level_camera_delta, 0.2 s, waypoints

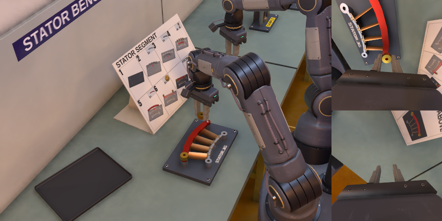R 206 889 1402, 0 100 0, -48 0 88, 34. L 67 938 1108, 0 100 0, -72 0 69, 26. Base. Camera 1039, -4 64 77, 100 6 0

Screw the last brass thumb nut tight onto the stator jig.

R500500500 L521512513500482500474 B500500500
